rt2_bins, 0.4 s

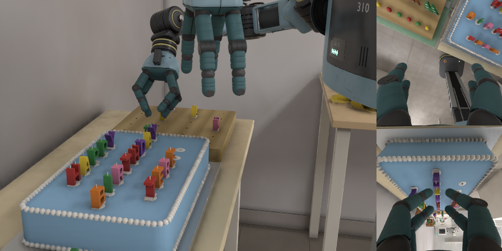R 468 -208 1014, 24 54 -81, -92 40 0, 22, tips 19 -19 131, 19 19 131, -19 19 131, -19 -18 131. L 452 224 1185, 0 0 -100, 0 -100 0, 112, tips 19 66 131, 19 -66 131, -19 -66 131, -19 66 131. Base. Camera 603 815 1314, -19 -93 -31, -98 20 1

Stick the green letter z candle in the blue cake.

0 130 62 107 128 128 128 206 128 128 128 128 128 128 128 128 128 128 128 128 128 128 128 128 128 128 0 128 128 128 128 128 128 128 128 128 128 128 128 128 128 128
